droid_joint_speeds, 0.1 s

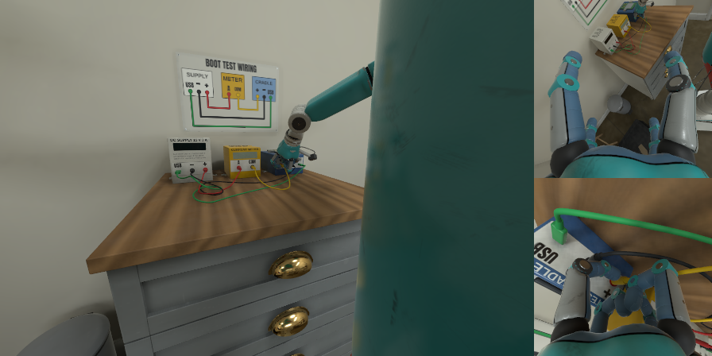R joints 63 107 -84 95 73 -40 -32, 442 -696 37, 47 -37 -80, 62 79 -1, 15, tips 0 -14 110, 13 0 73, 0 15 111, 1 0 72. L joints 87 58 -15 106 -68 86 -65, 384 127 428, 26 -79 -55, -87 -45 23, 126, tips 0 73 123, 73 0 123, 0 -73 123, -73 0 123. Torso joints 406. Base. Head -58 13. Camera 127 -79 155, 52 -83 -23, -85 -53 0

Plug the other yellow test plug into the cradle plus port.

[0.01, 0.05, 0.01, 0.10, -0.04, -0.03, 0.06, 0.87, 0.000, 0.000, 0.000, 0.173, 0.000, -0.036, 0.000, 0.000, 0.000, -0.126, 0.000, -0.039, 0.00, 0.00, 0.00, 0.00, 0.00, 0.00, 0.00, 0.00, 0.000, 0.000, 0.000, 0.000, 0.000, 0.000, 0.000, 0.000, 0.000, 0.000, 0.000, 0.000, 0.000, 0.000, 0.000, 0.00, 0.00, 0.00]
